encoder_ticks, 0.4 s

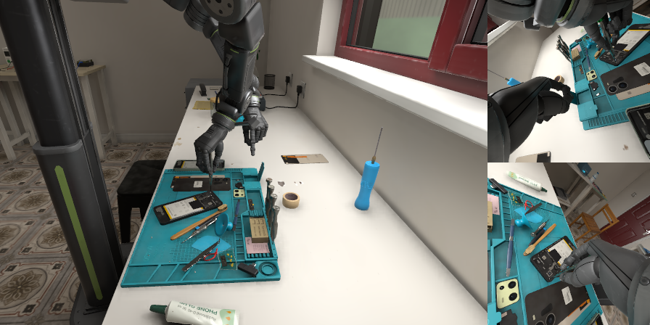R joints 63 30 -129 87 -92 68 33, 283 -224 831, 0 3 -100, -87 -48 -1, 3, tips 13 32 105, 20 47 106, 5 47 105, -8 35 52, -18 33 47. L joints 59 -2 -121 53 114 -18 -44, 421 -119 842, -6 0 -100, -13 99 1, 0, tips 28 -65 79, 24 -89 104, 5 -33 54, -8 -32 49, -18 -31 46. Torso joints 924. Base. Camera 189 -866 1180, 25 86 -45, 96 -26 2
2761,2389,585,3036,1004,2818,2420,3,13,32,105,20,47,106,5,47,105,-8,35,52,-18,33,47,2715,2021,677,2653,3342,1843,1542,0,28,-65,79,24,-89,104,5,-33,54,-8,-32,49,-18,-31,46,924,0,0,2048

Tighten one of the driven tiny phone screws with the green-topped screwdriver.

2756,2387,585,3028,1003,2816,2416,0,12,36,104,20,45,105,5,46,105,-8,35,52,-18,33,47,2715,2021,677,2653,3342,1843,1541,0,28,-65,79,24,-92,102,5,-33,54,-8,-32,49,-18,-31,46,924,0,0,2048
